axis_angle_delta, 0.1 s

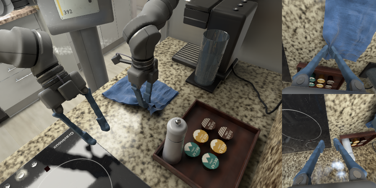R 702 -92 117, 52 29 -81, -48 88 0, 33. L 602 91 45, 3 -1 -100, -50 87 -2, 4. Camera 987 -74 521, -65 26 -72, 41 91 -4

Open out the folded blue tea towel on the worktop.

right position: 0.0 0.0 0.0
left position: 0.0 0.0 0.0; rotation: -0.42 0.91 -0.01 0.4; gripper: 0.6
